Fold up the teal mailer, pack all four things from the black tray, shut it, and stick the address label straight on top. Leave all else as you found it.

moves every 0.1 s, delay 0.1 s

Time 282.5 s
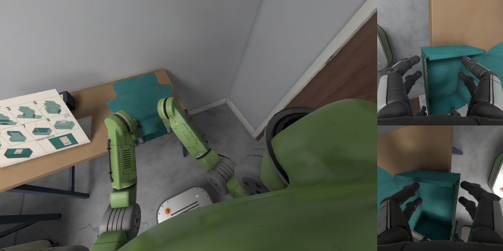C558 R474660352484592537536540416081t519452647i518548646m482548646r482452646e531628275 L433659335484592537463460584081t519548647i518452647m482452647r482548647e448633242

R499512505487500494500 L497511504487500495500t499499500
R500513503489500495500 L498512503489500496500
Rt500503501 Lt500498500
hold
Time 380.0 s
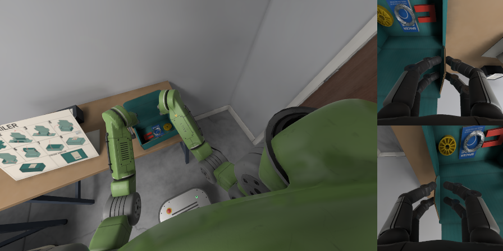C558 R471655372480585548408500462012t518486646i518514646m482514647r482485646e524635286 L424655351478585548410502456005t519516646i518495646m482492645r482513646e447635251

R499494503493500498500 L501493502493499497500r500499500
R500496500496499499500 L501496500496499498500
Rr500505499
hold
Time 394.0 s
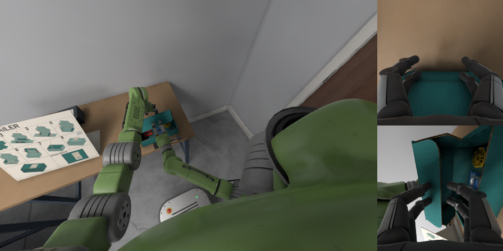C558 R458664348461519590507598483036t518473646i518524646m482523646r482472646e552647258 L434680382487595528591500542084t519550647i518450646m482450647r482550646e446615287

R496497501471498487500t500503501r500499500 L502487493498500499500r500500501
R496498499481498491500i500499500r500503500 L505485488495500497500r500499501
Rr500505500 L506484485491500496500
Rt500506499i500491498m500492498r500508499 L505490489493500497500
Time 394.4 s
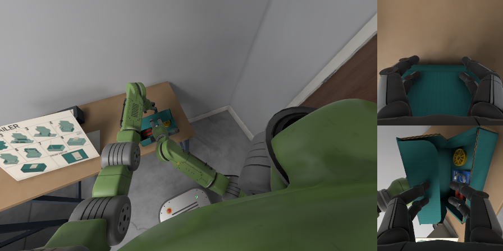C558 R457664349464551578520586453038t518473647i518526647m482526647r482467646e546642261 L435675379489596525591499542084t519550647i518450646m482450647r482551647e446613287

Rt500512496i500482494m500483494r500517496 L503497494
Rt500513495i500481493m500481493r500520495
Rt500505499i500493498m500493498r500511499
Rt500497502i500504502m500504502r500501502
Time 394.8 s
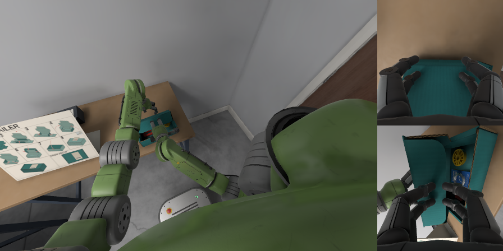C558 R458664348465552578521585452007t518486642i518509641m482509641r482485642e545642261 L436672377492598520591499542084t519550647i518450646m482450647r482550647e446611287

Rt500488505i500516506m500516506r500489505
Rt500484504i500515504m500515504r500487504
Rt500485503r500487503
Rt500489502r500491502
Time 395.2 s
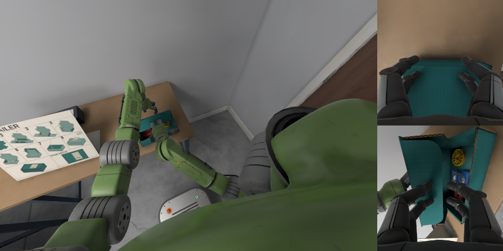C558 R458665348465553578521585452031t518476646i518523646m482523646r482477646e545642261 L436672377492598520591499542084t519550647i518450646m482450647r482550647e446611287

Rr500493501
hold
hold
Rt500500501r500499501
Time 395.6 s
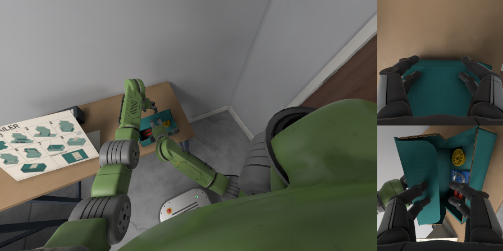C558 R458665348465552578521585452041t518469648i518526646m482526646r482470647e545642261 L436671377491598520591499542084t519550647i518450646m482450647r482550647e446610287

R500501499500499500500t500501500r500500501 L502503497
R502505498t500502499 L503504497499499500500
R503509497500498500500t500503499r500501500 L503505497
R503511496t500504499r500502500 L503505496r500500499
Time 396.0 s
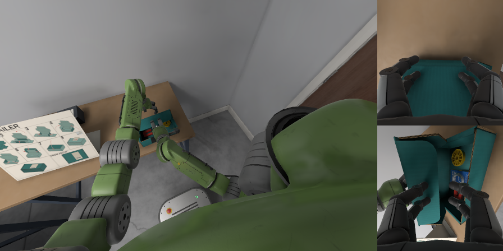C558 R458666348464552578522585453040t518470647i518526646m482526646r482471647e546642260 L437672377491598520590500543084t519550647i518450646m482449646r482549647e446610288

R503511496501500501500 L502505496
R502511495t500503500r500501500 L502505496r500501500
R501512495501500500500r500501500
R501511495501499500500 L502505496
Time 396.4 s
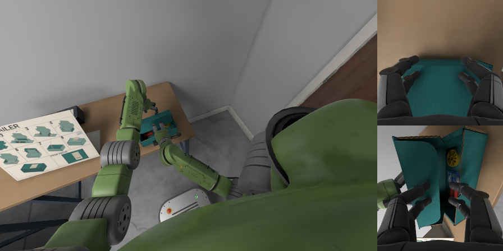C558 R459671346464550578521586454036t518474646i518526646m482526646r482473647e549643259 L437672376491598519590500543084t519550647i518450646m482449646r482549646e447611287

R501509496501499501500 Lm500502500
Lm500502501r500502500
R499501499 Lm500503501
hold
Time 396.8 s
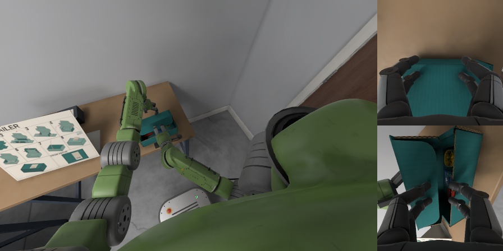C558 R460674345463549579520587456034t518475646i518526646m482526646r482474647e551644258 L437673376491598519590500543084t519550647i518450646m482449647r482549646e447611287

Rt500499500
R499502498 L501504497
R499506497t500498500 L501504496r500503501
R500509496501499500500 L501505495m500504500
R500511496t500498501
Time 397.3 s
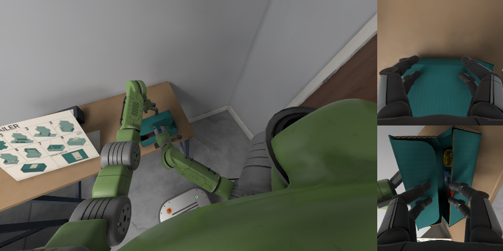C558 R460675345463549579520587456033t518475646i518524646m482524646r482474647e551644258 L437673376491598519590500543084t519550647i518450646m482449647r482549646e447612287

R500514496501499500500i500506502m500505502 L502506495
R500513497502500501500i500503501r500499500 L502506496r500502500
R500511497 L502506496m500502500
R500511497501499501500t500497501 L502506496
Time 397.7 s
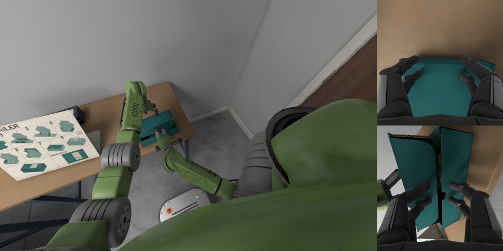C558 R461679344463547580520588458035t518475646i518526647m482526647r482474647e552645258 L437673375491598519590500543084t519550647i518450646m482451647r482550647e447612286

R499509498 L502506496
R499505498
Lm500501500
Lr500501499
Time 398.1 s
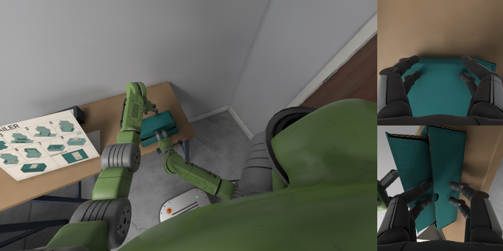C558 R461684343462545581519589459036t518474647i518526647m482526647r482474647e553645258 L437674375491598519590500543084t519550647i518450646m482451646r482551647e447613285

hold
R499498498 L502505496m500501501
R501498493499499499500 L502505495498499499500
R503496489498499499500 L502507494
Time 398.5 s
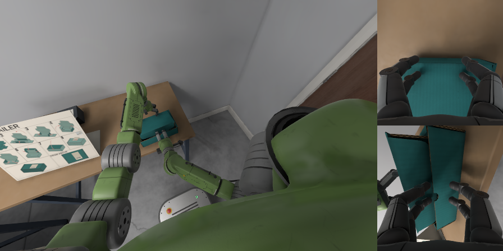C558 R461684342462545581519589459036t518474647i518526647m482526647r482474647e553645257 L437674374491598519590500543084t519550647i518450646m482450646r482551646e447613285

R505494486497500499500 L502509494498500498500r500500501
R506491482495500498500 L502511493497500498500
R508488479493499496500t500500499 L501511494
R509484479492499496500t500501499 L502511494498500499500r500499501
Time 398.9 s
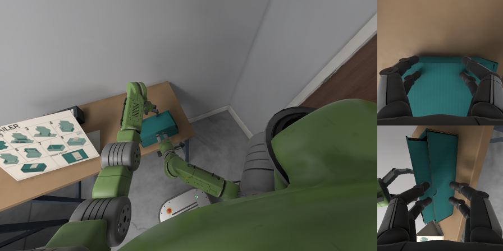C558 R463682337463550578521587455038t518472647i518526647m482526647r482474647e556644257 L438675374492598516590500543084t519550647i518450646m482450647r482551646e447612286

R509483481492500496500 L501509495
R507484484493500496500t500501500 L501508496r500498501
R504488489494500497500 L501508496
R502492493496500498500 L500509496m500500501
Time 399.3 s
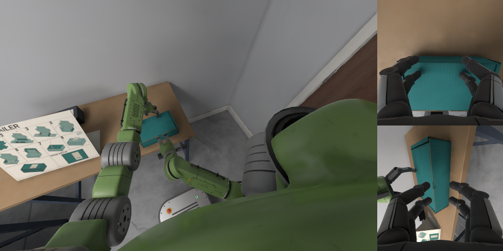C558 R467675328466562571526579444037t518474646i518526647m482526647r482474647e560640256 L438677373493599515590500543084t519550647i518450646m482450647r482551647e446612287

R501496497498500499500 L500509496r500498500
hold
Lr500497500
hold
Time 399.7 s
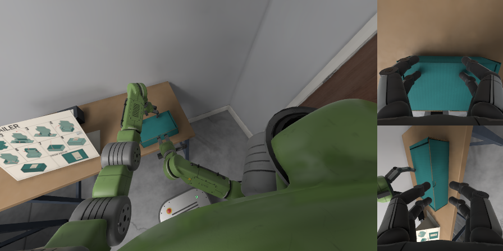C558 R468674327467564569527577442036t518474646i518526647m482526647r482474647e560640257 L438677373493599515590500543084t519550647i518450646m482450647r482551646e446612287

L500509496500500499500m500501500
hold
R498500499 Lm500501500r500497501
hold
hold
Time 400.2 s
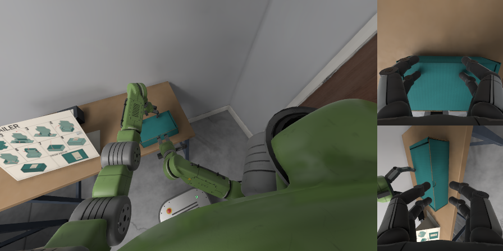C558 R468674327467564569527577442036t518474646i518526647m482526647r482474647e560640257 L438677373493599515590500543084t519550647i518450646m482450646r482551646e446612287

Lm500501501
hold
R501499501t500502500i500498500m500497500r500502500 L500507496t500498500i500503500m500504501r500496501
R508497511495500498500t500507500i500492500m500491500r500508500 L500494494501499501500t500492500i500508500m500509501r500491500
R516494523490500495500t500512500i500488500m500487500r500512500 L500478492503498501500t500488500i500512500m500513500r500488500
